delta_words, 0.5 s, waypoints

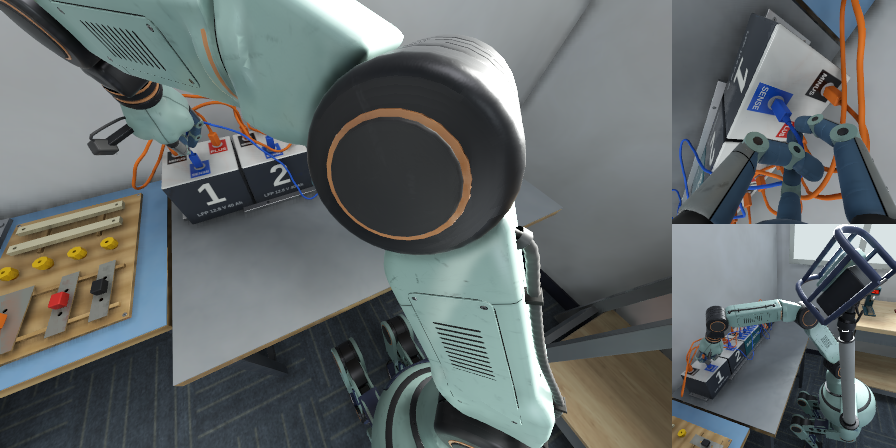R -295 277 388, -17 91 39, -36 -42 83, 27, tips 0 28 102, 10 16 147, -4 17 145. Base. Camera 448, 0 81 59, 100 0 0

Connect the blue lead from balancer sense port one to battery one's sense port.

R left 1 up 1 open 2t500500499i508494500m486494502 B500500500
